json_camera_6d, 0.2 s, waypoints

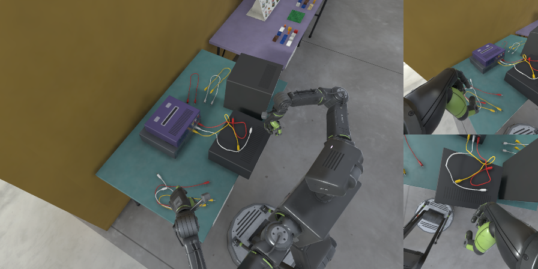R 376 4 1241, 37 86 35, -42 -18 89, 11, tips 18 28 106, 18 65 107, 7 43 74, -10 40 66, -21 39 60. L -50 250 982, 30 20 93, 70 62 -36, 11, tips 18 -28 106, 17 -66 108, 7 -43 74, -10 -40 66, -21 -40 59. Base. Camera 1391, 0 -51 -86
{"right": {"position": [0.376, 0.004, 1.241], "rotation": [-0.829, 0.475, -0.296, -0.422, -0.183, 0.888], "gripper": 0.011, "thumb": [0.018, 0.028, 0.106], "index": [0.018, 0.065, 0.107], "middle": [0.007, 0.043, 0.074], "ring": [-0.010, 0.040, 0.066], "little": [-0.021, 0.039, 0.060]}, "left": {"position": [-0.050, 0.250, 0.982], "rotation": [0.647, -0.761, -0.045, 0.700, 0.616, -0.361], "gripper": 0.011, "thumb": [0.018, -0.028, 0.106], "index": [0.017, -0.066, 0.108], "middle": [0.007, -0.043, 0.074], "ring": [-0.010, -0.040, 0.066], "little": [-0.021, -0.040, 0.059]}, "base": [0.000, 0.000, 0.000]}

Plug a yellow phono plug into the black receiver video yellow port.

{"right": {"position": [0.405, 0.022, 1.246], "rotation": [-0.731, 0.582, -0.356, -0.499, -0.100, 0.861], "gripper": 0.011, "thumb": [0.018, 0.028, 0.106], "index": [0.017, 0.065, 0.107], "middle": [0.007, 0.043, 0.075], "ring": [-0.010, 0.040, 0.066], "little": [-0.021, 0.039, 0.059]}, "left": {"position": [-0.050, 0.250, 0.982], "rotation": [0.647, -0.761, -0.044, 0.700, 0.617, -0.361], "gripper": 0.011, "thumb": [0.018, -0.028, 0.106], "index": [0.017, -0.066, 0.107], "middle": [0.007, -0.043, 0.074], "ring": [-0.010, -0.040, 0.066], "little": [-0.022, -0.040, 0.059]}, "base": [0.000, 0.000, 0.000]}
